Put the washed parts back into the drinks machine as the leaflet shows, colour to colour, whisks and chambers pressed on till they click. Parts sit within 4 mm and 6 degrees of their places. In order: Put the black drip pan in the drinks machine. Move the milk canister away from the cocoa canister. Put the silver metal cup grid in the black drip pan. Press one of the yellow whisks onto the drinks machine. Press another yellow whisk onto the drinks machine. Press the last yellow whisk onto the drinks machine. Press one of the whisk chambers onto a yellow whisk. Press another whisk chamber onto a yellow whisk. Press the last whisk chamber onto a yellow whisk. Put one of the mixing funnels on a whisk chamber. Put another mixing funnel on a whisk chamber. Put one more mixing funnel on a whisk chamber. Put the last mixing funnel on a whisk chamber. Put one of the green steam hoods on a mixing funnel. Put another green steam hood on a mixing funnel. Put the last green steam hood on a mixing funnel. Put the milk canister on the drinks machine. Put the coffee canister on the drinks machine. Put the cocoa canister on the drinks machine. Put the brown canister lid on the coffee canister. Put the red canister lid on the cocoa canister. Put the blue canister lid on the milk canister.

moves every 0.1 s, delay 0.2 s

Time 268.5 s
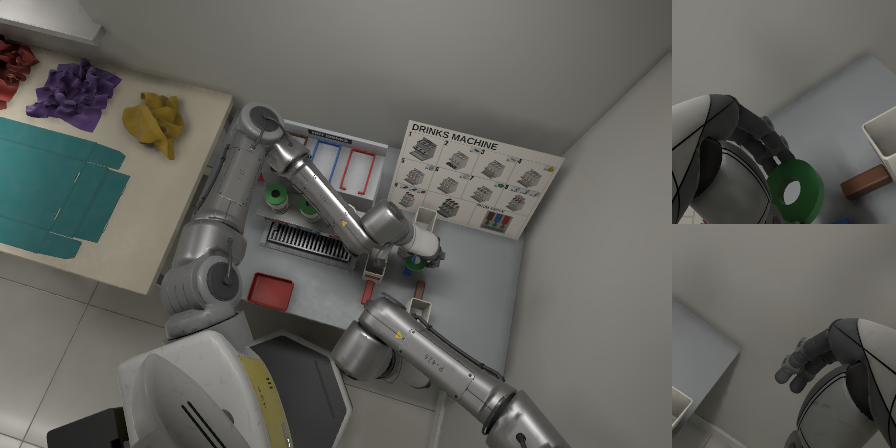C571 R538736253500600500597500475066t512509634i526592636m507592635r489543571e568645211 L549770321501600500403501525050t513484634i525417635m506418635r489453560e450697375

L457475525500518501500t500485498
L457475525500517501500t500485498
L457476525499516501500t500485498
L457476525499516501500t500485498
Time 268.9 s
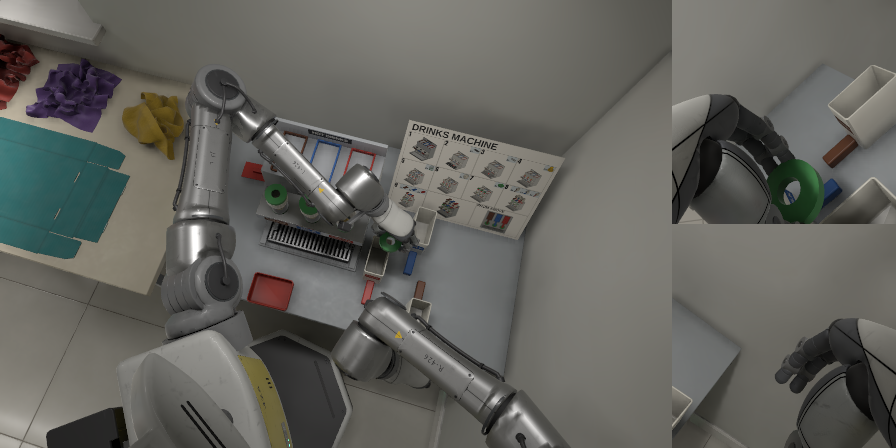C571 R538736253500600500597500475066t512509634i526592636m507592635r489543571e568645211 L534762330501600501411500547050t513484634i525417635m506418635r489453560e438678376

L459478523500514501500t500485498
L463481520500511501500t500485498
L470489516499508501500t500485498
L477496513499506501500t499485498
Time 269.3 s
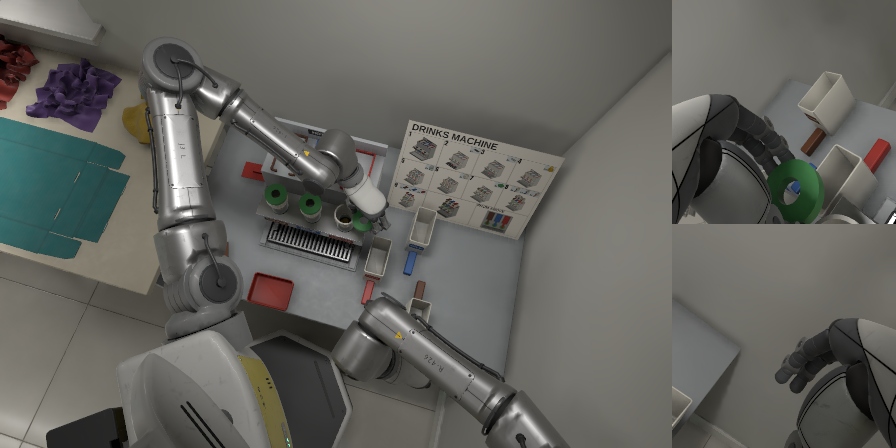C571 R538736253500600500597500475066t512509634i526592636m507592635r489543571e568645211 L515752341501600501425500566050t513484634i525417635m506418635r489453560e422655371

L486505507500504501500t499485498
L494509503t499485498
L499507500t499485498
Lt499485498
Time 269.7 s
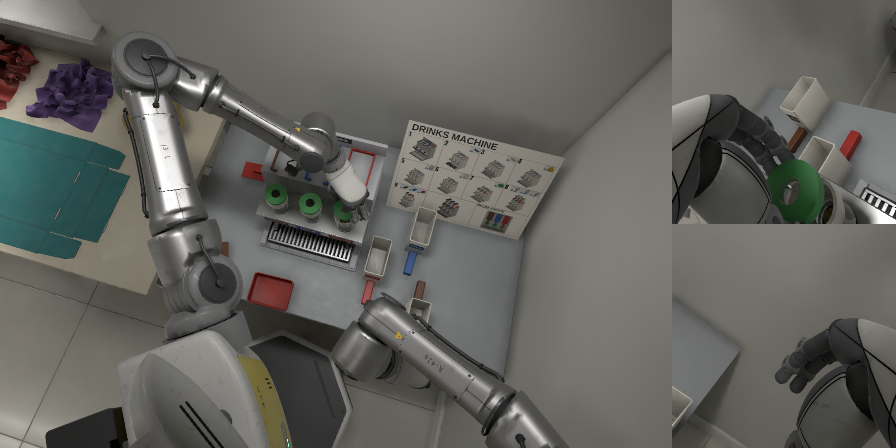C571 R538736253500600500597500475066t512509634i526592636m507592635r489543571e568645211 L507751346501600500430500572050t513484634i525417635m506418635r489453560e418652369

L499500499t499485498
Lt499485498
Lt499485498
L501503498t499485498
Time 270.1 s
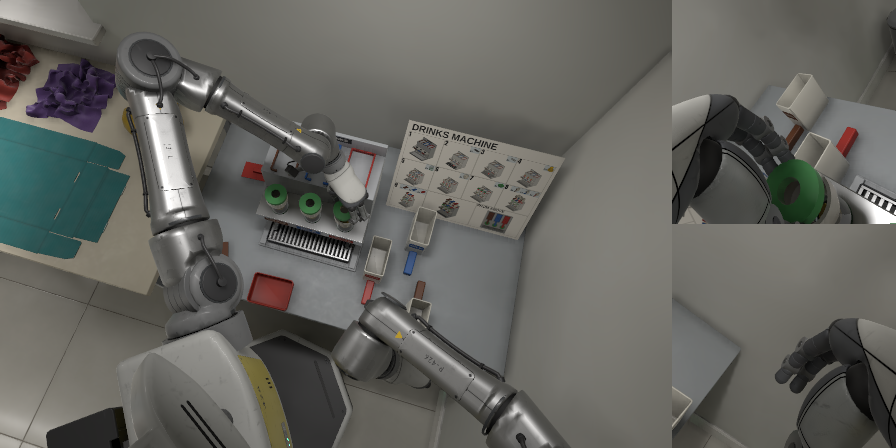C571 R538736253500600500597500475066t512509634i526592636m507592635r489543571e568645211 L507753346500600500430500572050t513484634i525417635m506418635r489453560e419653370

L502507497t499485498
L502508497t499485498
L500506498t498485498
L499505499t498485498
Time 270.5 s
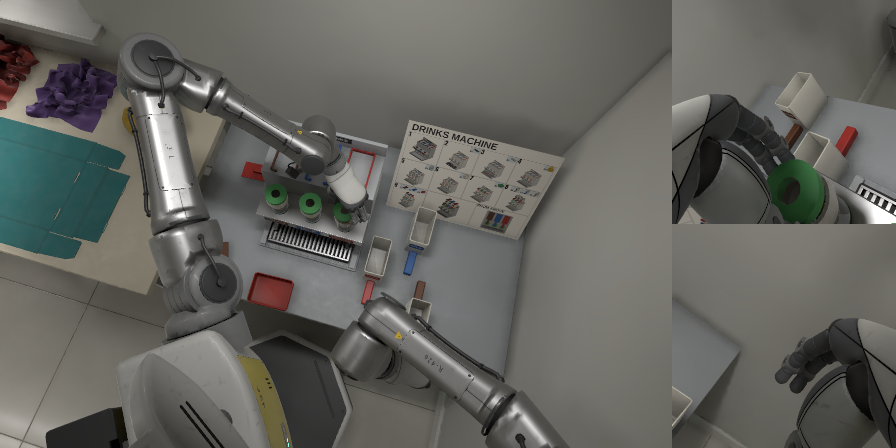C571 R538736253500600500597500475066t512509634i526592636m507592635r489543571e568645211 L507755346500600500430500572050t513484634i525417635m506418635r489453560e420655370

L499505499t498485497
Lt498485497
L500501498t498485498m501507498
Lt498485498
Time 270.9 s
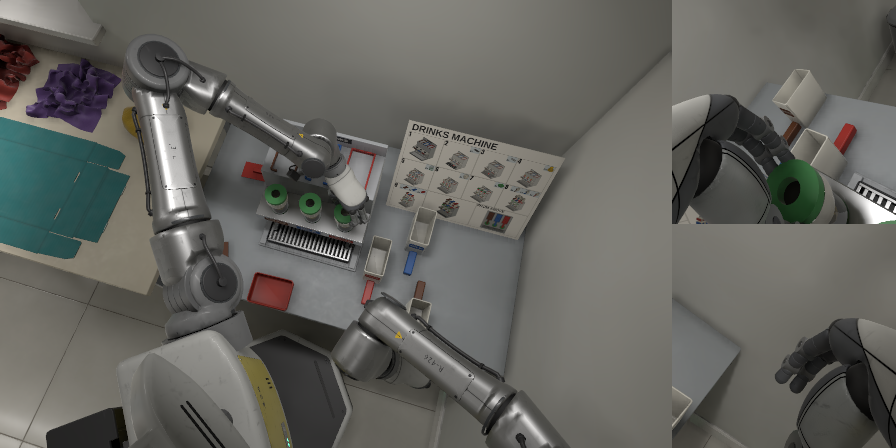C571 R538736253500600500597500475066t512509634i526592636m507592635r489543571e568645211 L507758346500600500430500572050t513484634i525417635m506418635r489453560e421656371

Lt498485498i500507499
Lt498488499i500505500m500505499
Lt499496500i500502500m500502500
Lt500501500i499500500m499500500
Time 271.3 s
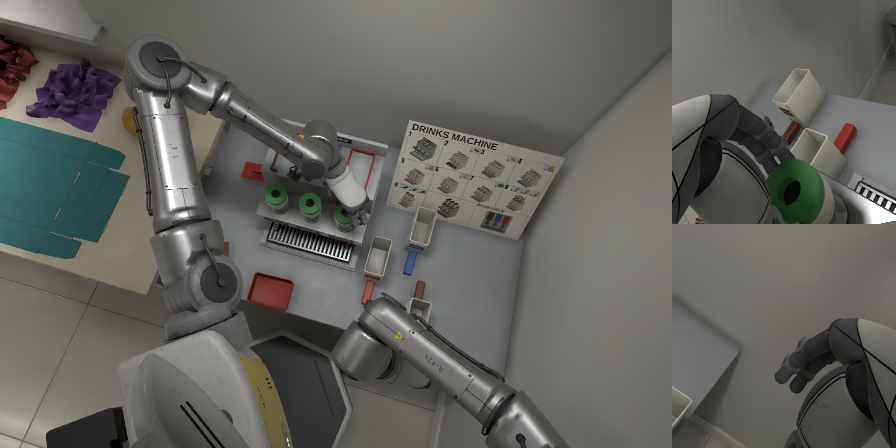C571 R538736253500600500597500475066t512509634i526592636m507592635r489543571e568645211 L508758345500600500430500572050t513484634i526418635m507418635r489453560e421656371

Li499499500m500499500
Lm500499500
Lt500500499i500498500m500499500
L499499499t500502500i500496500m500497500
Lt499506500i500492500m500492500r500501503
Lt499508500i500491500m500490500r500503506
Lt499505500m500492500r500503507
